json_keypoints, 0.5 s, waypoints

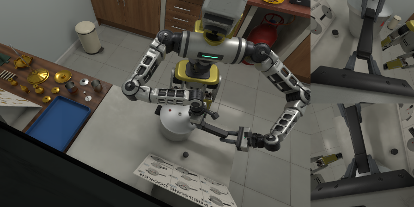R 358 20 146, 9 33 -94, 97 -26 0, 32. L 388 150 103, -20 -79 -57, -97 24 0, 32. Base. Camera 744 -163 941, -50 -7 -86, -17 99 2
{"right": {"points": [347.1, -19.3, 258.5, 332.5, 27.0, 145.8, 382.6, 13.7, 145.7]}, "left": {"points": [412.0, 245.3, 172.2, 363.1, 156.2, 103.4, 413.4, 143.7, 103.5]}, "base": [0.0, 0.0, 0.000]}

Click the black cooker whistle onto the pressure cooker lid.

{"right": {"points": [347.1, -19.3, 258.5, 319.9, 30.3, 145.8, 395.2, 10.4, 145.7]}, "left": {"points": [411.4, 245.8, 172.3, 346.7, 160.6, 103.5, 428.1, 140.3, 103.4]}}
